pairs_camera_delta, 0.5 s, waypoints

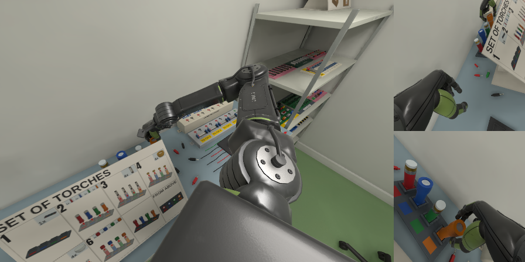R -196 47 661, 0 72 69, -81 -40 42, 43, tips 15 18 125, 24 76 126, 6 76 125, -10 41 66, -22 39 60. L -558 262 289, 0 72 70, -2 70 -72, 13, tips 15 -27 124, 15 -66 125, 7 -44 74, -10 -40 66, -21 -39 60. Base. Head -59 44. Camera 622, 0 -72 -70

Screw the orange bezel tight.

R: position x=+2 y=+1 z=-1 rotation rx=-0.1 ry=+0.1 rz=+0.1 grip=-13 thumb thumb_x=+0 thumb_y=+6 thumb_z=-1 index index_x=+0 index_y=-7 index_z=-1 middle middle_x=+0 middle_y=-6 middle_z=+0 ring ring_x=+0 ring_y=+0 ring_z=+0 little little_x=+0 little_y=+0 little_z=-1 | L: position x=+0 y=+0 z=+0 rotation rx=+0.1 ry=+0.0 rz=+0.0 grip=-1 thumb thumb_x=+0 thumb_y=+0 thumb_z=+0 index index_x=-1 index_y=+0 index_z=+0 middle middle_x=+0 middle_y=+0 middle_z=+0 ring ring_x=+0 ring_y=+0 ring_z=+0 little little_x=+0 little_y=+0 little_z=+0 | base forward=+0 left=+0 turn_left=+0.0 | head pan=+0.1 tilt=+0.0
